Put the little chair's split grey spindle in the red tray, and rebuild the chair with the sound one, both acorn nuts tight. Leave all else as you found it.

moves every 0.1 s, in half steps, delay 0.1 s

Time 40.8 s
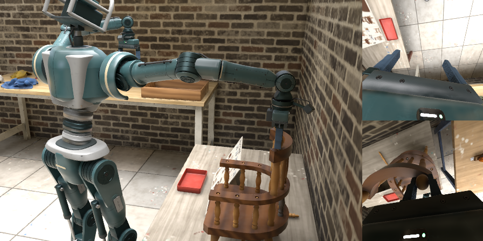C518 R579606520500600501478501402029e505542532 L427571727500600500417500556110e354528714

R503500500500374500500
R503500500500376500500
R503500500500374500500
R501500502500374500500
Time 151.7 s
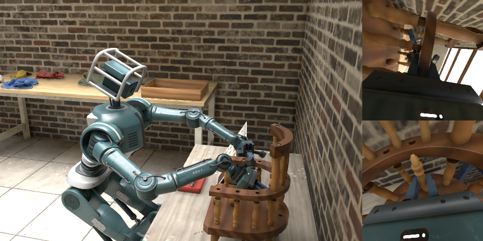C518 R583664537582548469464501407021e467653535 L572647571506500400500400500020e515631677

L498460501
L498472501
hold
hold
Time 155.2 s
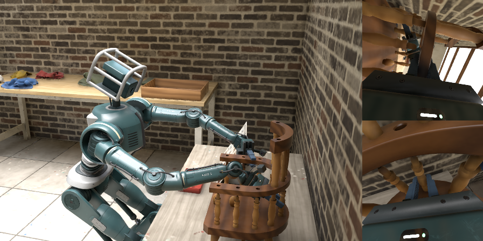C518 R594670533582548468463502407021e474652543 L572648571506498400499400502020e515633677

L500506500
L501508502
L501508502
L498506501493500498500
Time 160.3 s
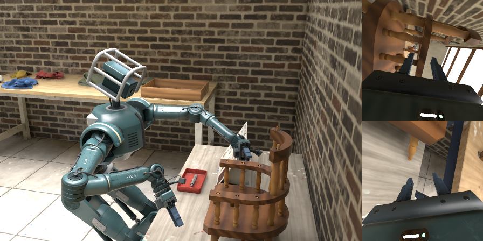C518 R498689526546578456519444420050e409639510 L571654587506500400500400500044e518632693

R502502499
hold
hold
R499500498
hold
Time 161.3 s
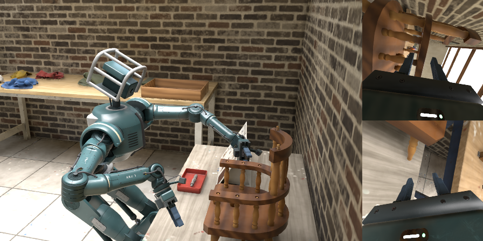C518 R498688526546578456519444420050e409639510 L571654587506500400500400500044e518631693

R501466502e502466499 L500466500e500466500
R500458500e500466500 L500460500e501462502
R500456500e500464500 L497454499e501458502
R500458500e500462500 L500456500e501458502
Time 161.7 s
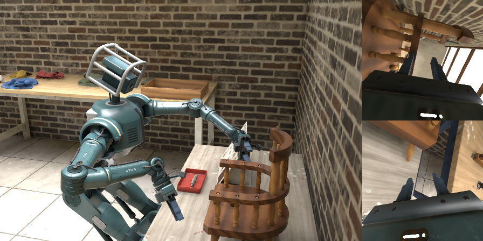C518 R498679526546577456519444420050e409630510 L571645587506500400500400500044e518621693

R500458500e502458499 L501458502e501456502
R500460500e500458500 L501460502e500460500
R500460500e500462500 L500462500e500464500
R500466500e500466500 L502466499e500468500
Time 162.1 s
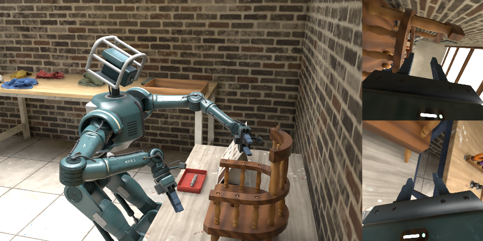C518 R498672526546577456519444420050e409623510 L571637587506500400500400500044e518615694

R500468500e500466500 L500466500e500466500
R500466500e500466500 L500466500e500464500
R500462500e500464500 L500464500e500462500
R500462500e500462500 L500462500e500462500
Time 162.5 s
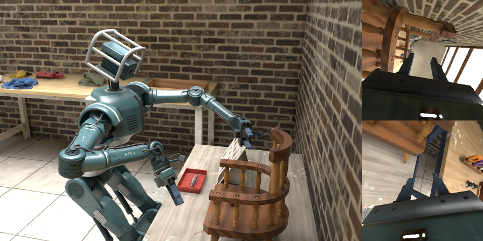C518 R498664526546577456519444420050e409616510 L571630587506500400500400500044e518607694

R500462500e500460500 L500462500e500462500
R500462500e500460500 L500462500e500462500
R500460500e500460500 L500460500e500460500
R500460500e500460500 L500460500e500460500
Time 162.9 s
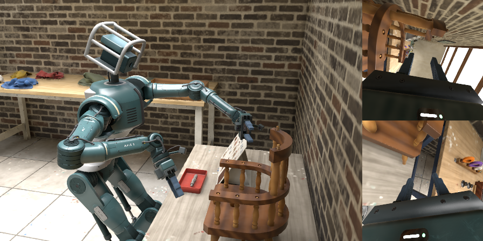C518 R498656526546577456519444420050e409608510 L571622587506500400500400500044e518599694

R500460500e500460500 L500460500e500460500
R500460500e500460500 L500460500e500460500
R500460500e500460500 L500460500e500460500
R500460500e500460500 L500460500e500460500
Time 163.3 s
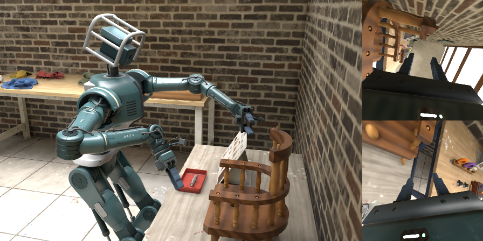C518 R498648526546577456519444420050e409600510 L571614587506500400500400500044e518591694

R500460500e500460500 L500460500e500460500
R500462500e500460500 L500462500e500460500
R500460500e500458500 L500458500e500458500
R500456500e500456500 L500456500e500456500
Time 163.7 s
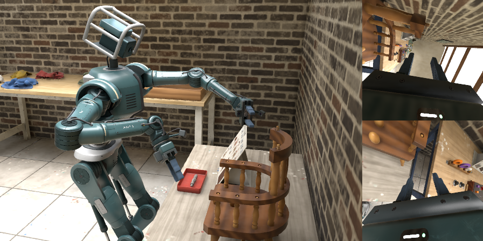C518 R498639526546578456519444420050e409589510 L571604587506500400500400500044e518580694

R500456500e500456500 L500456500e500456500
R500458500e500456500 L500460500e500458500
R500454500e500454500 L500454500e500454500
R500454500e502454499 L500454500e500454500
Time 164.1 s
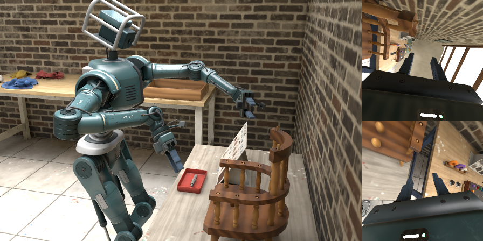C518 R498631526546578456519444420050e409582510 L571596587506500400500400500044e518573694

R500460500e500460500 L500460500e500460500
R500462500e500462500 L500462500e500462500
R500462500e500462500 L500460500e500460500
R500462500e500462500 L500462500e500462500
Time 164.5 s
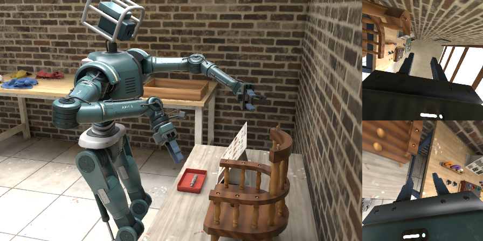C518 R498622526546577456519444420050e409573510 L571587587506500400500400500044e518565693

R500466500e500464500 L500466500e500466500
R500470500e502462499 L500470500e502466499
R500478500e502470499 L500480500e502472499
R500488500e500482500 L500490500
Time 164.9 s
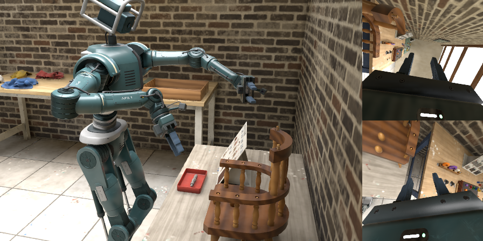C518 R498614526546578456519444420050e409564510 L571579587506500400500400500044e518556693

hold
L499498498
hold
hold
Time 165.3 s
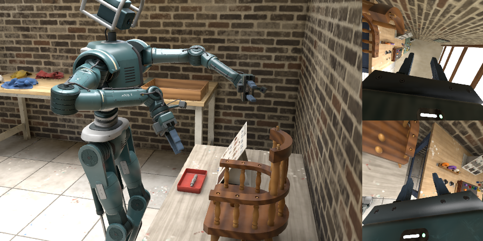C518 R498613526546578456519444420050e409563510 L571579587506500400500400500044e518555693

R500498500
B499499503
B495497513
B488493529
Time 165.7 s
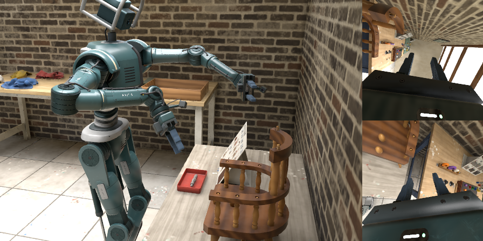C518 R499613527546578457520444420050e410563510 L571579588507500400500400500044e516555694

B481489546
B475486559
B473484567
B472483570
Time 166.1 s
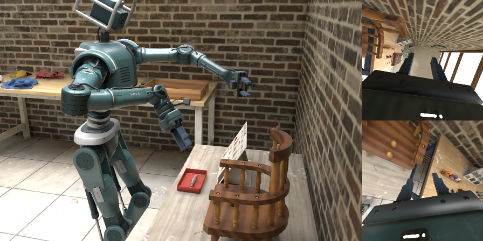C518 R506613539552578465532444424050e421563508 L568579610523500403500400500044e497555706

B473483567
B476486558
B482489545
B489493529
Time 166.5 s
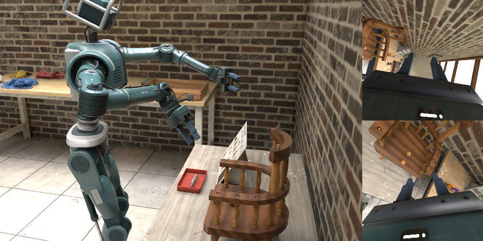C518 R512613551557577474544444430050e432563507 L561578631538500407500400500044e479555714

B496497513
B499498508
B498497515
B495493528
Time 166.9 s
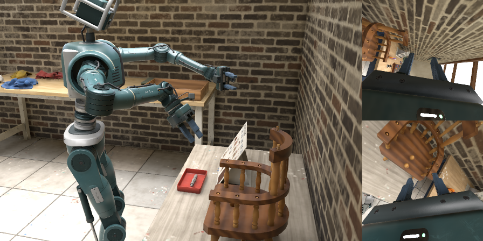C518 R515613555559578477548444432050e438563507 L559579639543500410500400500044e470555717

B493490539
B492487549
B491485558
B490483566
